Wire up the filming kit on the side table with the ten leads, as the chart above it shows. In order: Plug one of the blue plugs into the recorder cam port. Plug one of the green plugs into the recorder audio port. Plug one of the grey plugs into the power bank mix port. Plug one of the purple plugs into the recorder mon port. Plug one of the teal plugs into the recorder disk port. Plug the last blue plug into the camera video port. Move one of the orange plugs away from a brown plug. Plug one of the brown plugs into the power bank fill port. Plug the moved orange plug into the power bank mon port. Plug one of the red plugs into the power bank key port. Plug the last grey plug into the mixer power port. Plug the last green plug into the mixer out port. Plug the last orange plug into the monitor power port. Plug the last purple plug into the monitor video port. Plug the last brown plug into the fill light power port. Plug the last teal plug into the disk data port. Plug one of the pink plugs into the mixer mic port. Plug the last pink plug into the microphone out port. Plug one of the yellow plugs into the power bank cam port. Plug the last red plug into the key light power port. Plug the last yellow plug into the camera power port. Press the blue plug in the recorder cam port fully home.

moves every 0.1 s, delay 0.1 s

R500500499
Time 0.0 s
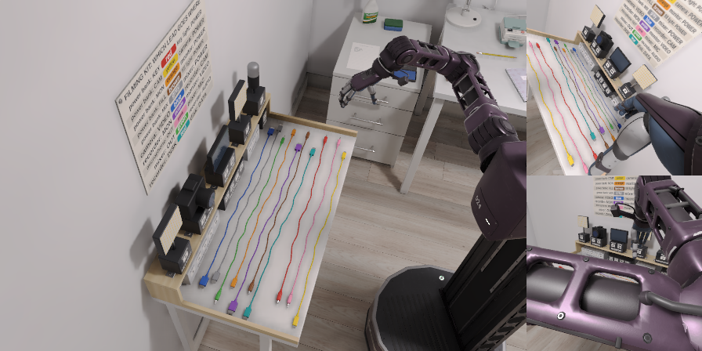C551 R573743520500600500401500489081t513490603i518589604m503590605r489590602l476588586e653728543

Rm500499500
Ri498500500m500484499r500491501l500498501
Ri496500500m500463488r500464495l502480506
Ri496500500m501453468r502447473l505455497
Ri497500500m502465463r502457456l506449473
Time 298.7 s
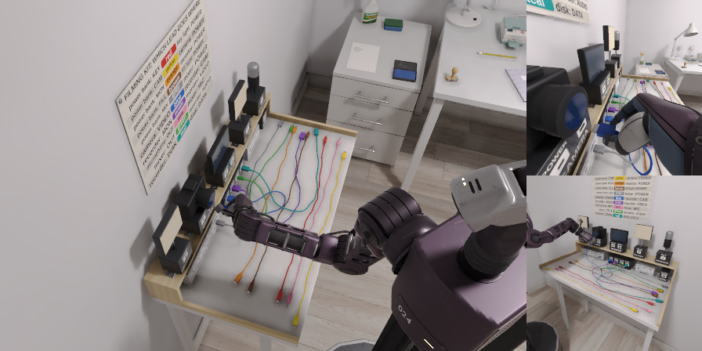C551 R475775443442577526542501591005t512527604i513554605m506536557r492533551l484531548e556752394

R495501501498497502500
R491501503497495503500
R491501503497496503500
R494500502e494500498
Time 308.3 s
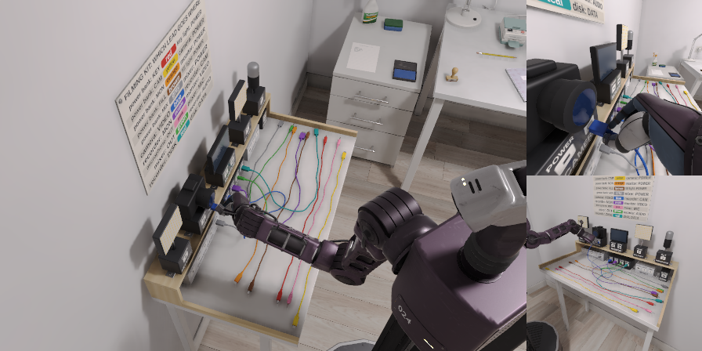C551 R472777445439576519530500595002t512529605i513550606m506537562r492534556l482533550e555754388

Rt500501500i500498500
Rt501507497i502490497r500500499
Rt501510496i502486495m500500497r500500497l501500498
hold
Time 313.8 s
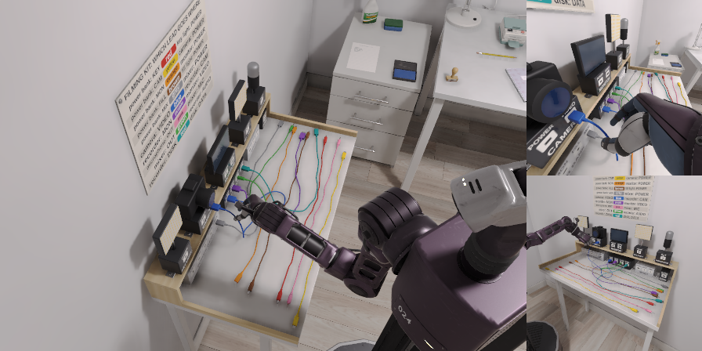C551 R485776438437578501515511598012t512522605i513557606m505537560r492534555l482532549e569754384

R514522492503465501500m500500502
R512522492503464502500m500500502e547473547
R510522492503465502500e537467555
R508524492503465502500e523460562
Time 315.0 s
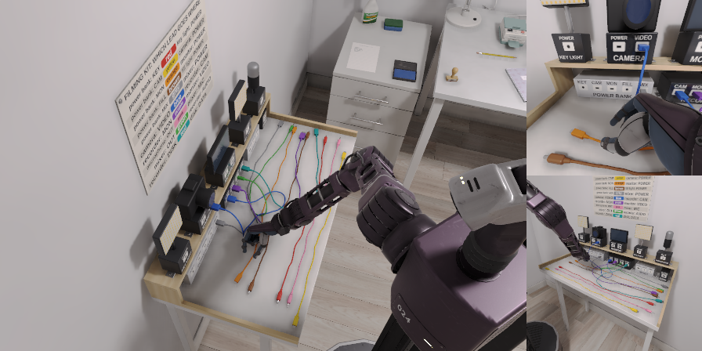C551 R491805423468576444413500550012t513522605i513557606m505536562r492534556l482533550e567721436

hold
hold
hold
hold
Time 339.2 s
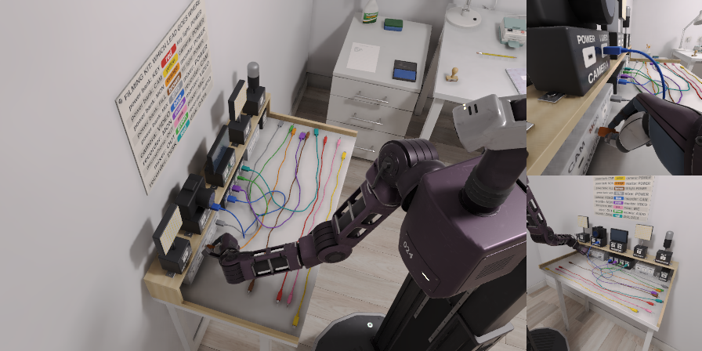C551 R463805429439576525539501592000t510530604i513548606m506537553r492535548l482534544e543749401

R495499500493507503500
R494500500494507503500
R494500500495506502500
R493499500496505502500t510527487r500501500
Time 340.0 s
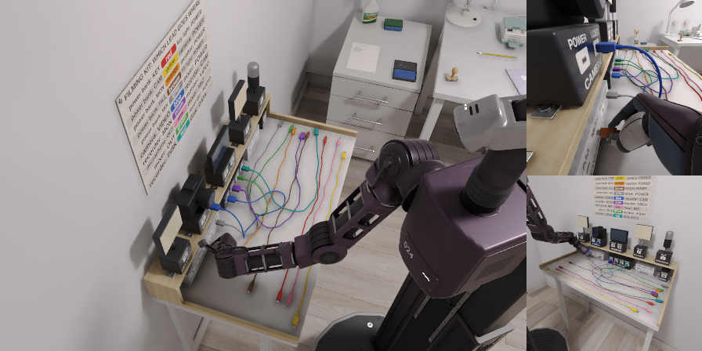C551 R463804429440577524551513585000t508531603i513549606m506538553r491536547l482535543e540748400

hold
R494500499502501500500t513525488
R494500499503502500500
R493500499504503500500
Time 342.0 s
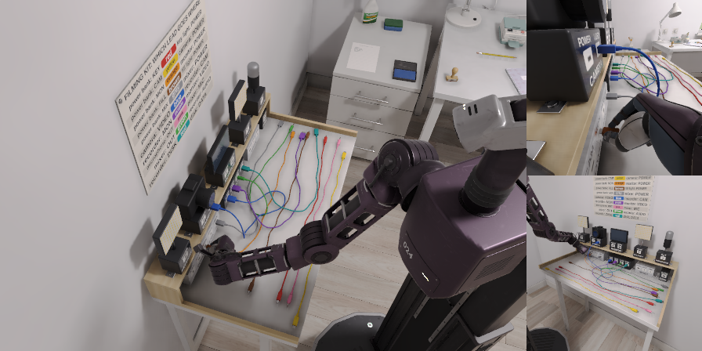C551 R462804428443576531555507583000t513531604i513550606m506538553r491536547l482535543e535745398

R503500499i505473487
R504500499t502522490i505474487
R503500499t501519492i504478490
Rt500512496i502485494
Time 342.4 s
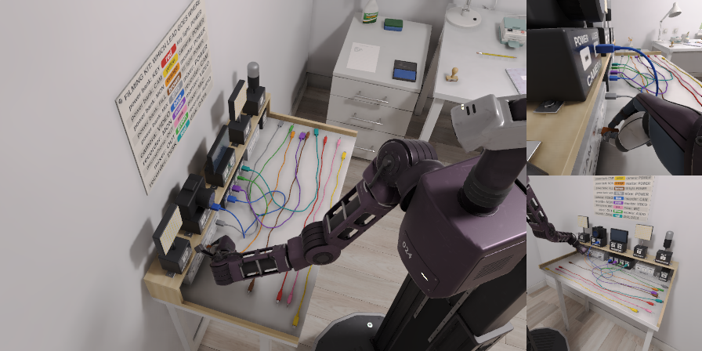C551 R463804428442576532555507583001t513530604i514550606m506538553r491536547l482535543e537746398

Rt501510497i502487496
Rt501511497
Rt501512496i502488496
hold
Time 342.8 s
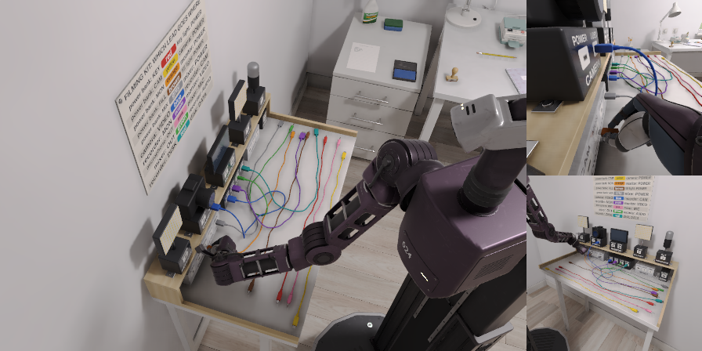C551 R463804428443576532555507583002t513529605i514549606m506538553r491536547l482535543e537746398

hold
hold
hold
hold
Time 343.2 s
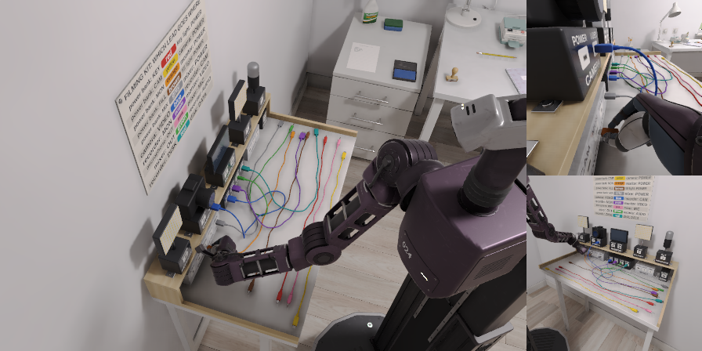C551 R463804428443576532555507583002t513529605i513550606m506538553r491536547l482534543e537746398

hold
Rl501499502
hold
Rl501499502
R502499499l501498501
hold
Rl501499501
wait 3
R505498496
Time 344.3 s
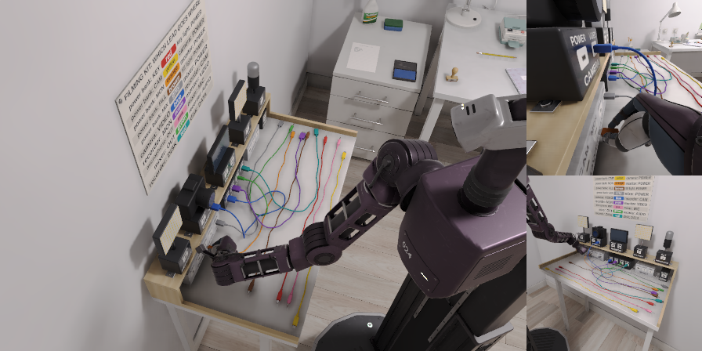C551 R463804428443576532555507583002t513529605i513550606m506538553r491537547l483532545e537746398

R511498490501498501500e515506489
R513499481503492503500e526511488
R513501473505487505500e531513494
R510502469506484506500e529512501
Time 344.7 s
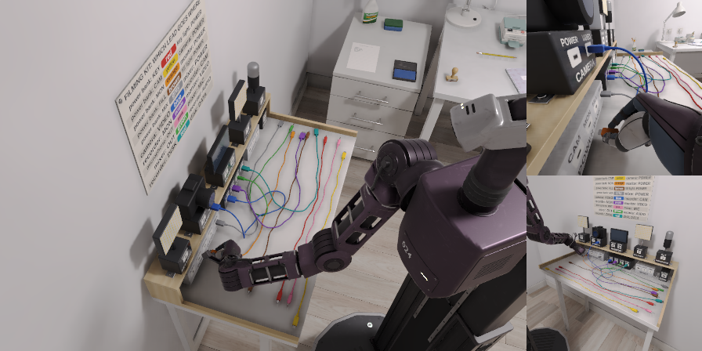C551 R467804421437572528547506588002t513529605i513550606m506538553r491537547l483532545e546750395

R507504470505484506500e523508505
R504506479503489504500e512504505
R502508488501494502500
R501510494
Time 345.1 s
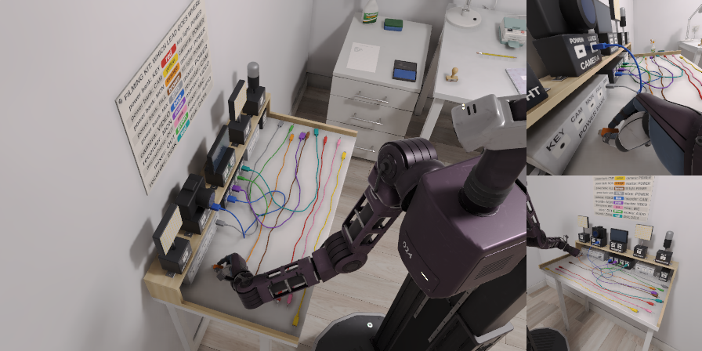C551 R469806412429567521531504595002t513529605i513550606m506538553r491537547l483532545e552752396

R502510497500499501500
R502510499
R503510499
R503510499
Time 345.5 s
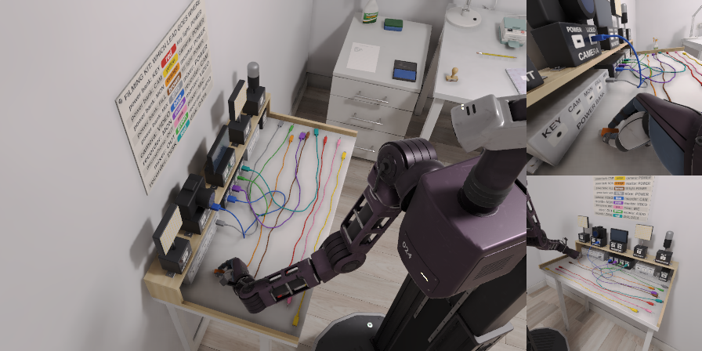C551 R470811411428567520530504595002t513529605i513550606m506538553r491537547l483532545e551751396

R502509499
R501505499
hold
hold
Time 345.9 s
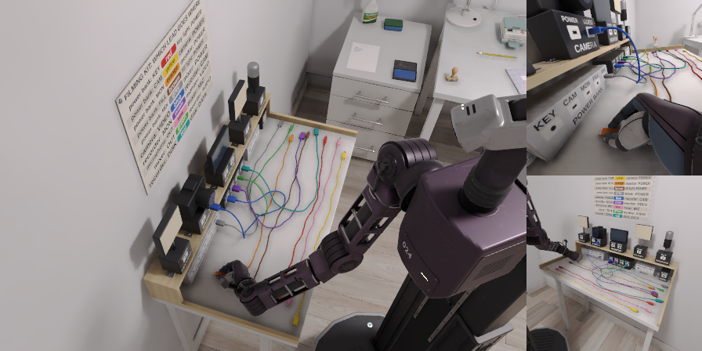C551 R470813411428567520530504595002t513529605i513550606m506538553r491537547l483532545e550751395

Rt501509497i502491497
Rt500503499i500497499
Rt500499500i500501500
Rt500497500i499503500
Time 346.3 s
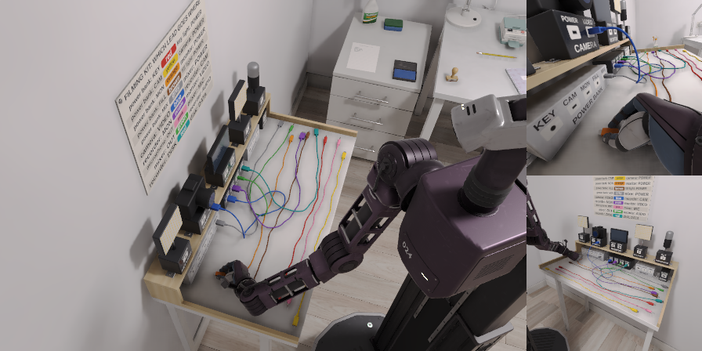C551 R470813411428567520530504595004t513528605i513551606m506538553r491537547l483532545e550751395

Rt500495500i499505500
Rt500494500i499506499m500499504r500498503l500500502
Rt500497500i500504499m500499503r500499503l500500503
Ri500501499m500499506r500498505l500500502
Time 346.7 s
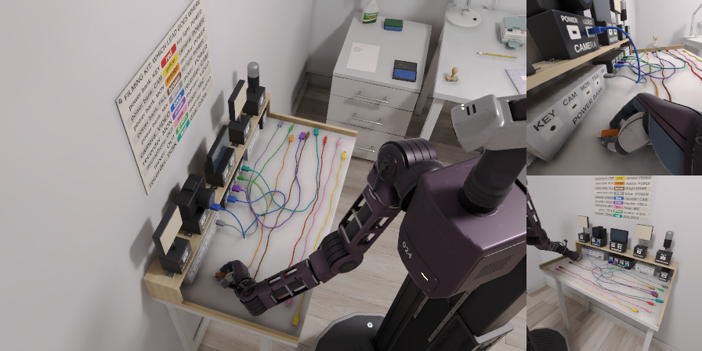C551 R470813411428567520531504595012t512522605i512556605m506537555r491535550l482532547e550751395

Rr500500503l500500501
Rt500501500i500499500r500500503l500500501
Rm500500502r500500502
Rl500500501
Rm499500502r500500501l500500501
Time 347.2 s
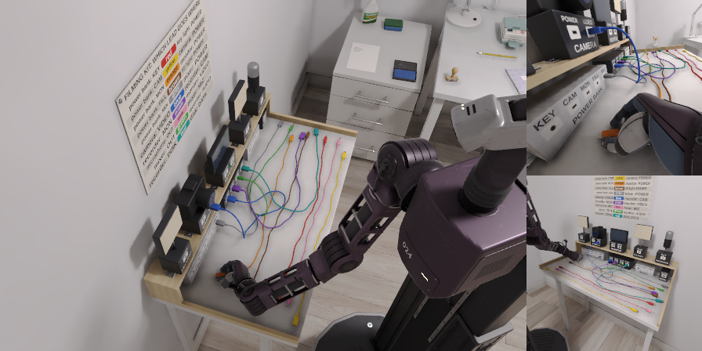C551 R470813411428567520531504595010t512523605i513556605m505536561r491535554l482532549e550751395

Rr500500501
Rm500500502
Rl501501501
R501498500t500504499i500497499r500499501
R501494500t501511497i501490497m500500499r500500499l500501499
R502490500500498500500t501505499i501496499m500501500r500499500l500501500
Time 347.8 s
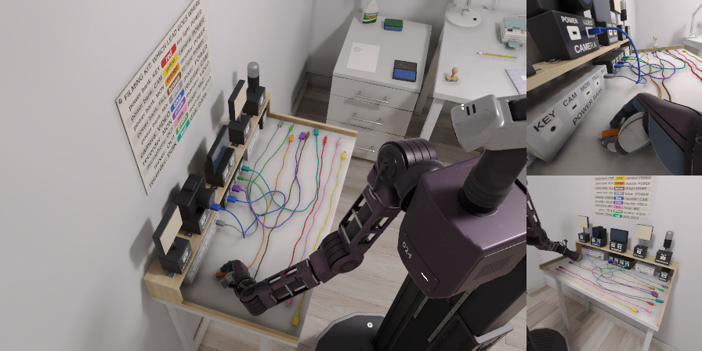C551 R470812411428567520531504595005t513527604i513552604m506536562r492534555l482533550e551751396

R505487501500495499500t501510497i501491497m500500498r500500498l500500499
R510487504500488499500t499494502i499505502m500500501r500500501l500500501
R516487508500480499500t499493502
R519489510501473498500
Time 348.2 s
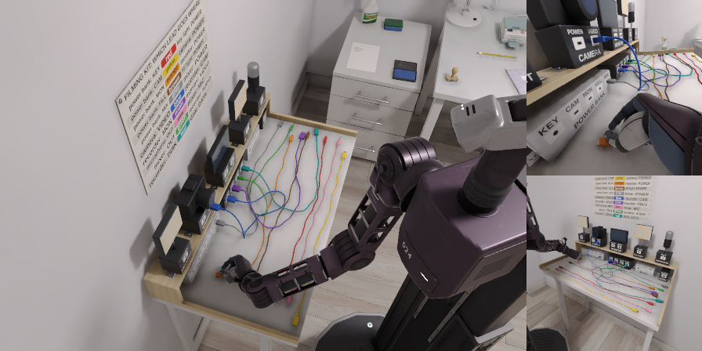C551 R473807413427568508515504599004t513528604i513552605m506536562r492534555l482533550e563755402

R520491510501469498500e545501550
R519493510501467498500e536494561
R517494509501468498500e527487564
R517495508502467498500e519482564
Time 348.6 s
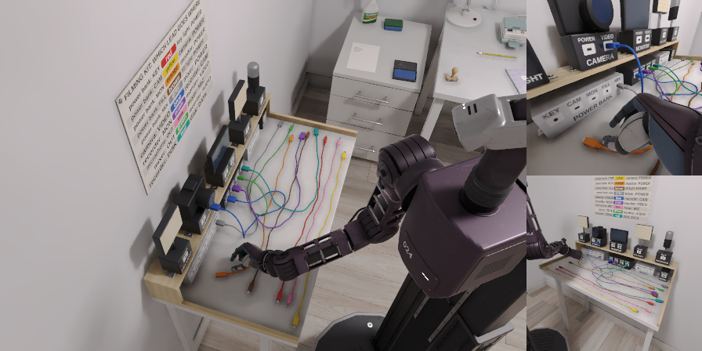C551 R480805416431570482477503597008t512524605i513554605m506536562r492534555l482533550e575754418

R516496508502467498500e512476563
R516496508502467498500e504471560
R516496509502467498500e498467557
R517497509503467498500e493465552
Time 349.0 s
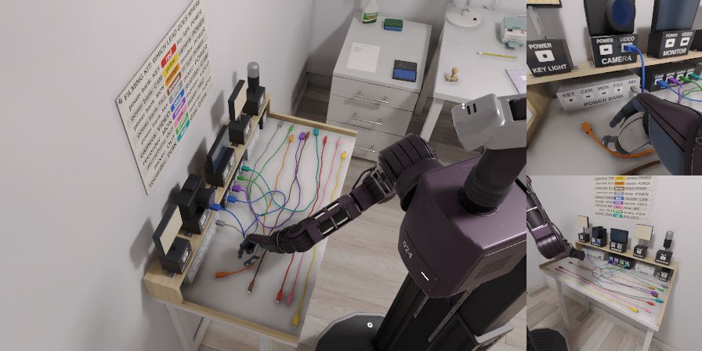C551 R489803419451573453431501572008t512524605i513554605m506536562r492534555l482533550e581742449

R518498509503468499500e490465543
R518500505503470499500e490471532
R518503498502475499500
R512505491501483500500
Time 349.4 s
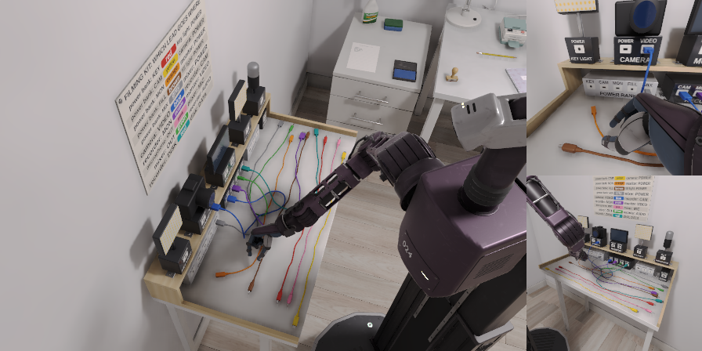C551 R497803421475576440408500539008t512524605i513554605m506536562r492534555l482533550e577731462

R503505487501491500500
R498505488
hold
hold
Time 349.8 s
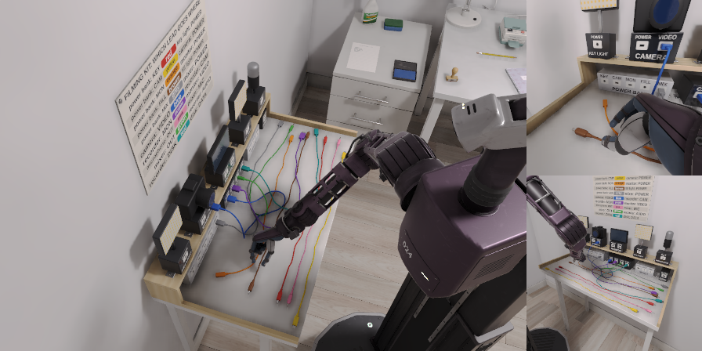C551 R498805417480577439405500531008t512524605i513554605m506536562r492534555l482533550e575732462

hold
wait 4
R499500498
hold
R499500499
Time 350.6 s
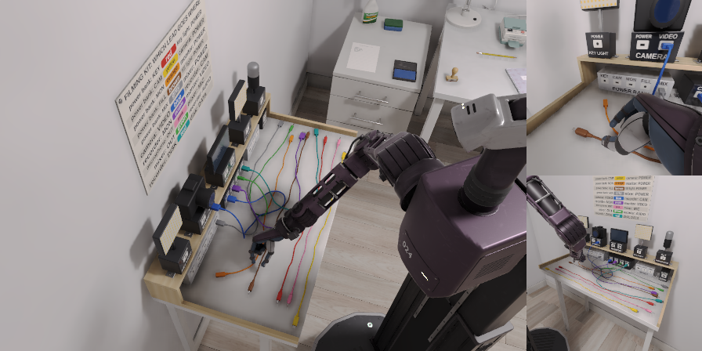C551 R497805417479576439405500532008t512524605i513554605m506536562r492534555l482533550e575732461

hold
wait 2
R497501490500502500500
R493503479500505499500
R490507470500508499500
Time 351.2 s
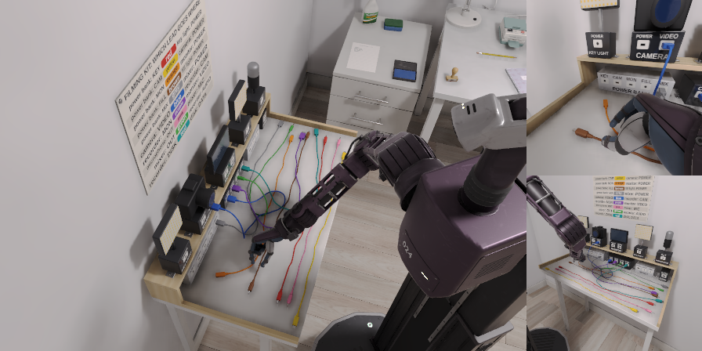C551 R497805415478576439406500533008t512524605i513554605m506536562r492534555l482533550e574734460

R489511467500510499500
R493513476500508499500
R497513488
R500512497500502500500
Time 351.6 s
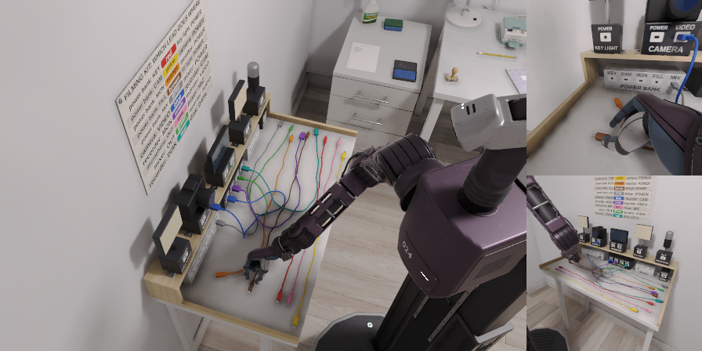C551 R493810404473577442410501544008t512524605i513554605m506536562r492534555l482533550e573741450

R500510500
R500506500500500500500
hold
hold
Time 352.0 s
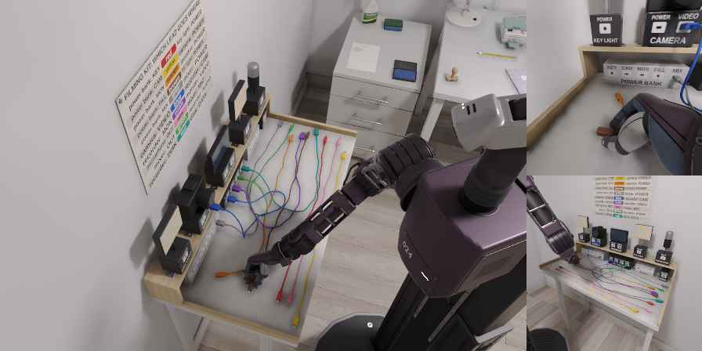C551 R493813404472576442410501544008t512524605i513554605m506536562r492534555l482533550e574743448

hold
hold
R500501499
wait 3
Rt500506500i501495500
hold
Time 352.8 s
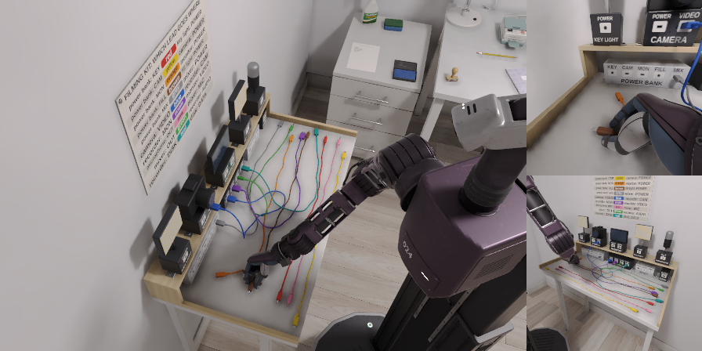C551 R493813404472576442410501544007t513525605i513553605m506536562r492534555l482533550e574743448

Rt500506500i501495500
Rt499505500i500496500
Rt500509497i501492497m500500499r500500499l501500499
Rt501516494i503485494m500500497r500500497l500500498
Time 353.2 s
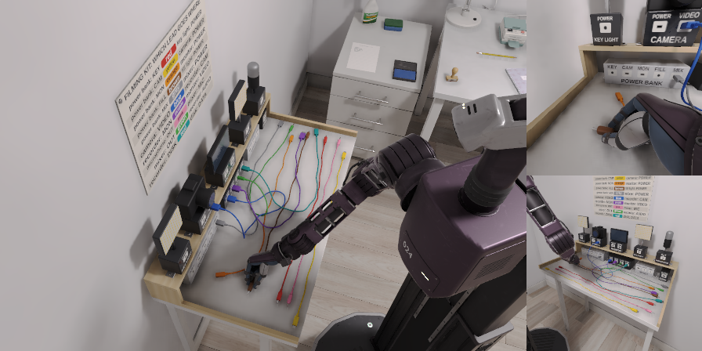C551 R493813404472576442410502544002t513529605i513550606m506536562r492534555l482533550e574743448

Rt502522490i504480490l501500498
Rt500515494i501486494m500500497l501500498
R500500499t499509497i500492497m500500497r500500498l501500498
Rt500509497r500500498
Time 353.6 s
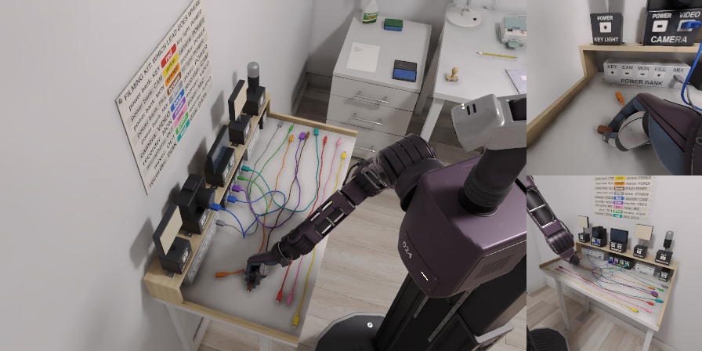C551 R493813404472576442410501544001t513530604i513549605m506537558r492534552l483533547e574743448

Rm500500497r500500498l500500498
Rr500500498l500500498
hold
Rm500500498r500500498l500500498
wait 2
Rt500514495i502486495m500501499r500501499l500501499
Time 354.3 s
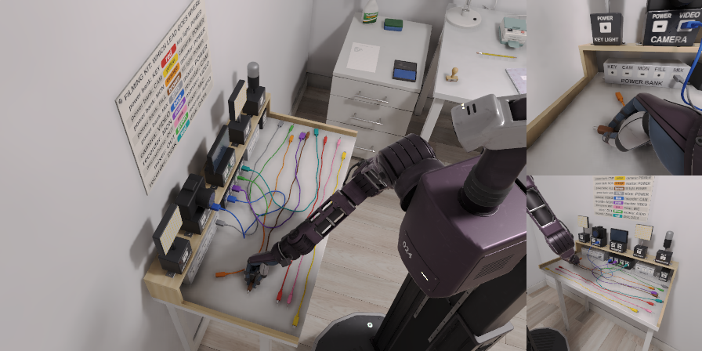C551 R493813404472576442410501544001t513530604i513549605m506537554r492534548l482534544e574743448

Rt501517493i503483493
Rm500501499
Ri503483493r500501499l500501499
hold
hold
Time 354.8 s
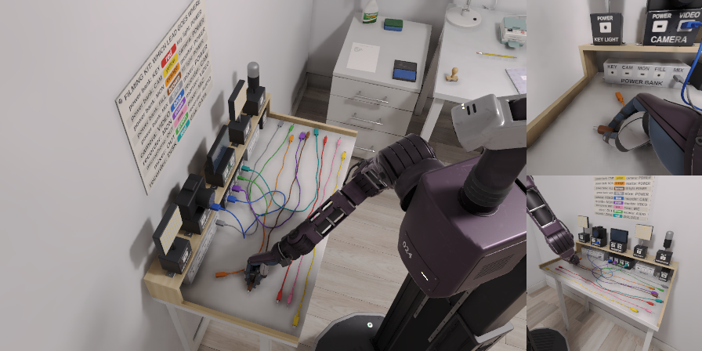C551 R493813404472576442410501544001t513530604i513549605m506538553r492535547l482535543e574743448

Rl502498503
Rt501517494
Rl501498503
hold
Rr499501500
hold
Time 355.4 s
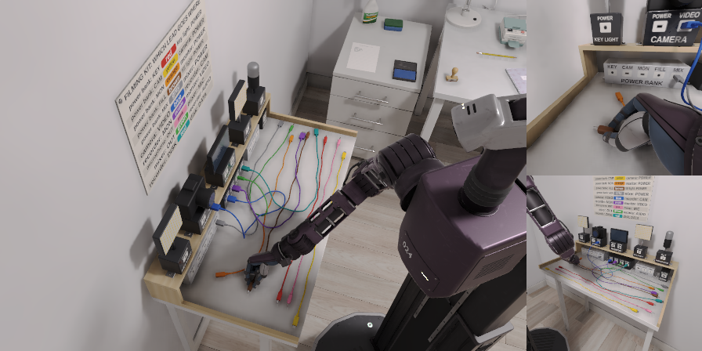C551 R493813404472576442410501544001t513530604i513549605m506538553r491536547l482533546e574743448

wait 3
R500496499e495495507
R499490500500501500500e496493510
R497482504500506500500
R497477508500513500500
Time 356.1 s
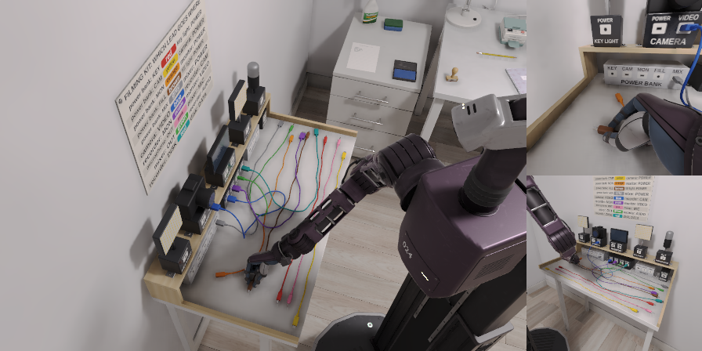C551 R493811404472576442411502546001t513530604i513549605m506538553r491536547l482533546e573741451

R496475513500521500500
R494477517500528500500e515506490
R493480518500531500500e513512481
R492483518500533501500e510516473
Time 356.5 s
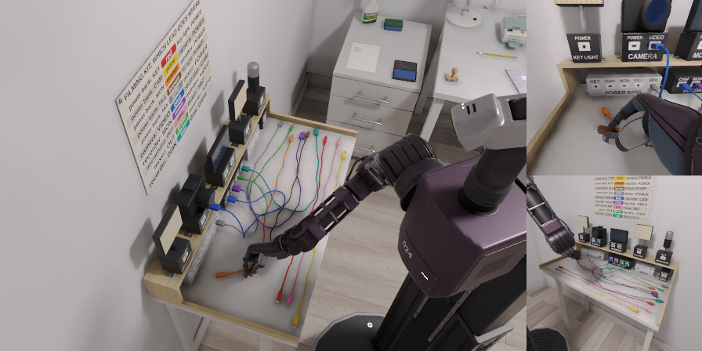C551 R490801411455576454430502571001t513530604i513549605m506538553r491536547l482533546e579743448

R492486517501534501500e505518467
R492489517501533500500
R491492518501533500500
R489496519501534500500
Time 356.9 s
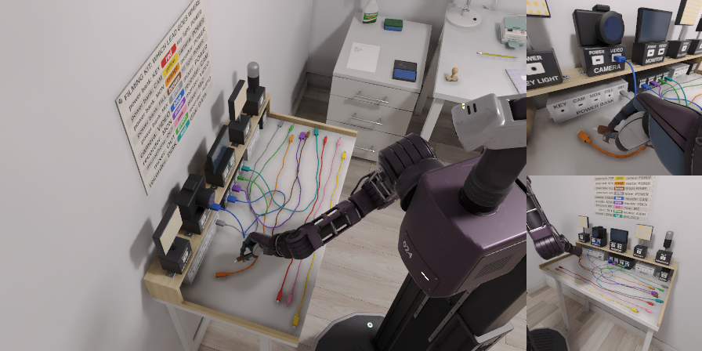C551 R486796419439577479469502595001t513530604i513549605m506538553r491536547l482533546e579750434

R489500520501533500500e481516452
R488504521501533500500
R486509522501533501500e466507455
R483512522501530501500e459502456
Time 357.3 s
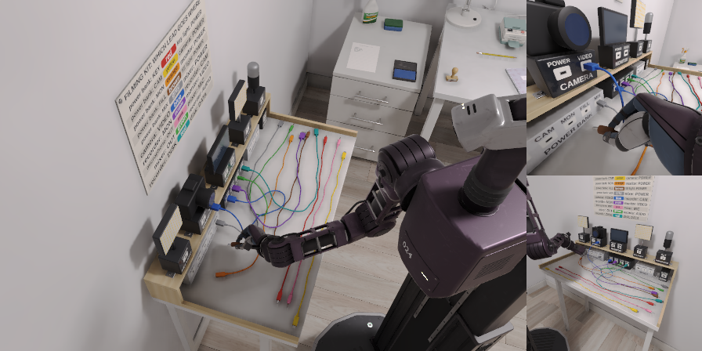C551 R482796429436577509515501599001t513530604i513549605m506538553r491536547l482533546e569755416

R481515517500522500500e459497464
R481516512500514499500
R486513507
R492507504
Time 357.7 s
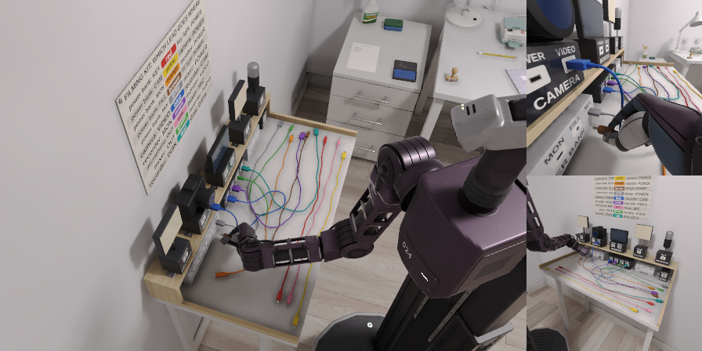C551 R474803437442577527542501591001t513530604i513549605m506538553r491536547l482533546e555753406

R497502502
R499500500
hold
hold
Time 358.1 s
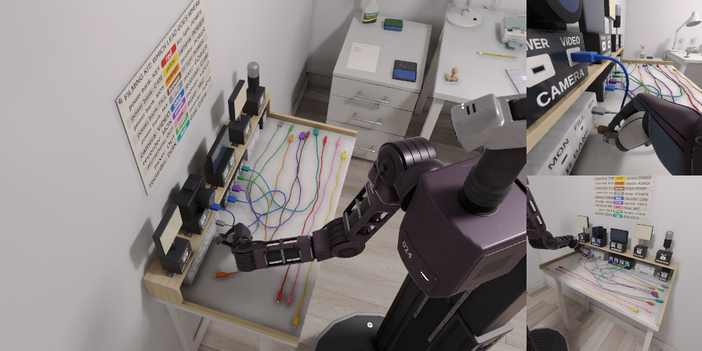C551 R473804437442577527542500591001t513530604i513549605m506538553r491536547l482533546e553753406

hold
R495501501500499500500
R491503502500498499500
R490502502500498499500
R493501501
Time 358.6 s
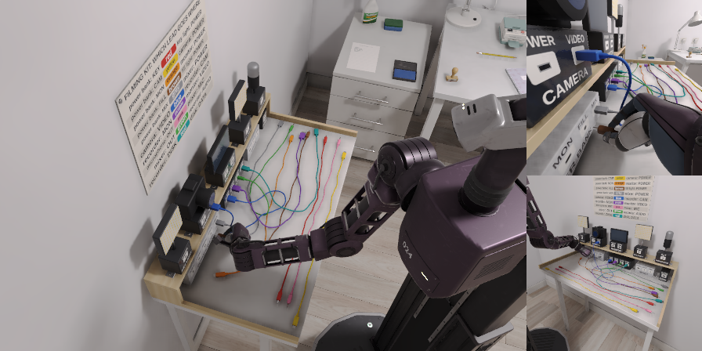C551 R470805438442577526541500591001t513530604i513549605m506538553r491536547l482533546e550752407

hold
R499499500
hold
hold
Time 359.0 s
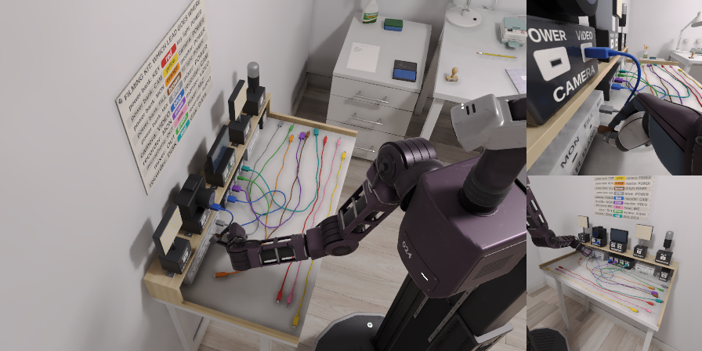C551 R469805438442577525540500592001t513530604i513549605m506538553r491536547l482533546e549751407

hold
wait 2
R502499499
hold
hold
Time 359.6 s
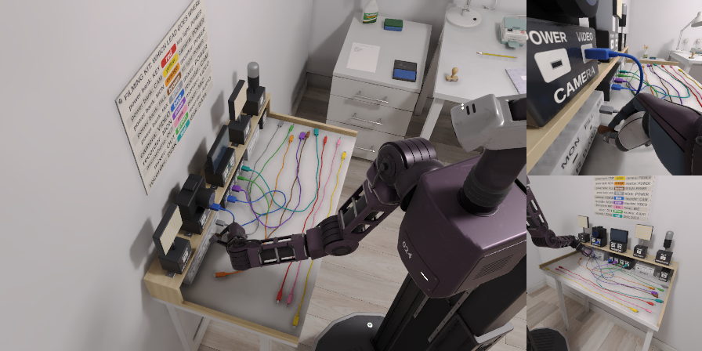C551 R469805438442577525540500592001t513530604i513549605m506538553r491536547l482533546e549751407

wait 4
R500500500501498501500
R499500501501497502500
R498499501
R497499501
